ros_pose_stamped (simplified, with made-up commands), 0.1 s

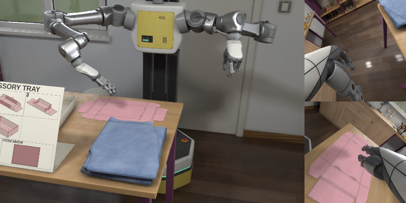R 621 -207 88, 0 -5 -100, 0 100 -5, 39, tips 30 104 101, 29 155 104, 5 165 111, -19 156 106. L 550 415 213, -23 -15 -96, -91 -32 26, 28, tips 14 -19 125, 17 -80 123, 7 -47 80, -10 -43 71. Base. Camera 2023 364 716, -89 -18 -41, -20 98 1
right_pose: {position: {x: 0.6210, y: -0.2069, z: 0.0880}, orientation: {x: -0.001, y: -1.000, z: 0.027, w: 0.001}}
right_gripper: {position: 0.0394}
right_thumb: {thumb_x: 0.0304, thumb_y: 0.1044, thumb_z: 0.1011}
right_index: {index_x: 0.0289, index_y: 0.1545, index_z: 0.1044}
right_middle: {middle_x: 0.0048, middle_y: 0.1654, middle_z: 0.1105}
right_ring: {ring_x: -0.0194, ring_y: 0.1565, ring_z: 0.1055}
left_pose: {position: {x: 0.5500, y: 0.4152, z: 0.2134}, orientation: {x: 0.811, y: -0.569, z: -0.052, w: 0.127}}
left_gripper: {position: 0.0279}
left_thumb: {thumb_x: 0.0143, thumb_y: -0.0193, thumb_z: 0.1245}
left_index: {index_x: 0.0169, index_y: -0.0802, index_z: 0.1233}
left_middle: {middle_x: 0.0066, middle_y: -0.0466, middle_z: 0.0800}
left_ring: {ring_x: -0.0103, ring_y: -0.0435, ring_z: 0.0710}
base: {forward: 0.0000, left: 0.0000, turn_left: 0.000}

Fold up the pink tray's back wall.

right_pose: {position: {x: 0.6205, y: -0.2068, z: 0.0808}, orientation: {x: -0.001, y: -1.000, z: 0.027, w: 0.001}}
right_gripper: {position: 0.0393}
right_thumb: {thumb_x: 0.0302, thumb_y: 0.1044, thumb_z: 0.1011}
right_index: {index_x: 0.0288, index_y: 0.1553, index_z: 0.1040}
right_middle: {middle_x: 0.0048, middle_y: 0.1655, middle_z: 0.1104}
right_ring: {ring_x: -0.0195, ring_y: 0.1561, ring_z: 0.1057}
left_pose: {position: {x: 0.5616, y: 0.3675, z: 0.1906}, orientation: {x: 0.810, y: -0.572, z: -0.056, w: 0.118}}
left_gripper: {position: 0.0288}
left_thumb: {thumb_x: 0.0144, thumb_y: -0.0197, thumb_z: 0.1232}
left_index: {index_x: 0.0166, index_y: -0.0824, index_z: 0.1238}
left_middle: {middle_x: 0.0066, middle_y: -0.0466, middle_z: 0.0806}
left_ring: {ring_x: -0.0109, ring_y: -0.0435, ring_z: 0.0712}
base: {forward: 0.0000, left: 0.0001, turn_left: 0.000}
